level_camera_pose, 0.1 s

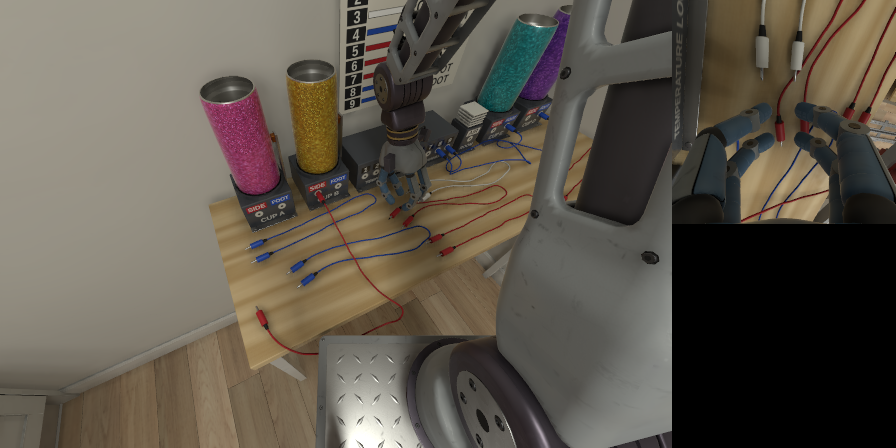R 159 453 395, 19 96 -18, 69 -26 -68, 23, tips 19 -20 146, 18 19 147, -18 19 147, -18 -19 147. Base. Head 0 55. Camera 493, 0 82 58, 100 0 0
R540613349519596482569474432023t500500500i500500500m500500500r500500500 B500500500 E500500

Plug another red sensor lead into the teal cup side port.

R540617348525594478570467436023
